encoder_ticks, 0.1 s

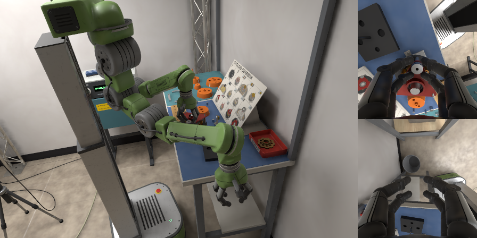R joints 64 -17 75 49 138 130 -96, 286 -576 131, 10 -2 -99, -97 24 -10, 25, tips 18 -20 146, 18 21 147, -18 21 147, -18 -20 147. L joints -47 -10 47 77 114 154 121, 349 -94 118, 0 0 -100, -75 66 0, 14, tips 19 15 146, 18 -15 146, -18 -15 146, -18 15 147. Torso joints 783. Base. Camera 9 -951 759, 27 79 -56, 92 -38 -11
2779,1851,2898,2610,3618,3525,956,25,18,-20,146,18,21,147,-18,21,147,-18,-20,147,1510,1939,2587,2927,3351,3803,3420,14,19,15,146,18,-15,146,-18,-15,146,-18,15,147,783,0,0,2048

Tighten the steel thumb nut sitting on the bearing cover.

2779,1851,2898,2610,3618,3525,956,25,18,-20,146,18,21,147,-18,21,147,-18,-20,147,1510,1975,2517,2980,3296,3865,3689,15,19,15,147,18,-15,146,-18,-15,147,-18,15,147,783,0,0,2048
